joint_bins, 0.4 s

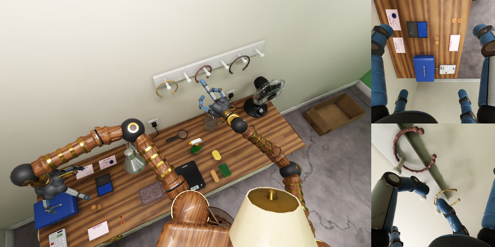R joints 1 67 -60 100 25 -44 -70, 715 389 1446, 53 84 -7, -82 50 -27, 28, tips 0 -24 162, 146 0 158, 0 23 163, -146 0 158. L joints 54 112 81 91 -112 -98 -59, -33 849 1378, 0 0 -100, 0 -100 0, 195, tips 0 110 179, 110 0 179, 0 -110 179, -110 0 179. Torso joints 444. Camera 23 233 2357, 44 18 -88, 36 -93 -1

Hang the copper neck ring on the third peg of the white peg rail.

146 116 126 170 124 106 134 37 128 128 128 128 128 128 128 128 128 128 128 128 128 128 128 128 128 128 128 255 128 128 128 128 128 128 128 128 128 128 128 128 128
